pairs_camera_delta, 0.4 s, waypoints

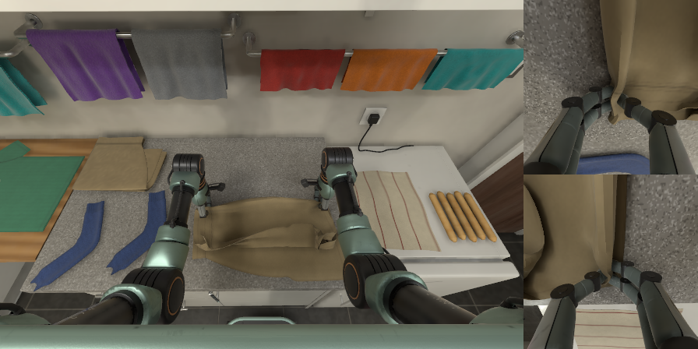R 208 100 839, 0 61 80, -1 -80 61, 0, tips 0 -11 144, 12 4 146, -12 3 146. L -196 119 824, 1 61 80, 11 79 -60, 1, tips 0 16 144, 12 -2 146, -12 -3 146. Base. Head 0 54. Camera 909, 0 -58 -81

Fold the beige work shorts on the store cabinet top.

R: position x=+0 y=-1 z=+3 rotation rx=+0.0 ry=+0.0 rz=-0.1 grip=+17 thumb thumb_x=+0 thumb_y=-12 thumb_z=+0 index index_x=+0 index_y=+18 index_z=-1 middle middle_x=+0 middle_y=+18 middle_z=-1 | L: position x=+0 y=+2 z=+2 rotation rx=-0.1 ry=-0.1 rz=+0.1 grip=-1 thumb thumb_x=+0 thumb_y=-28 thumb_z=-16 index index_x=+0 index_y=+23 index_z=-14 middle middle_x=+0 middle_y=+22 middle_z=-14 | base forward=+0 left=+0 turn_left=+0.0
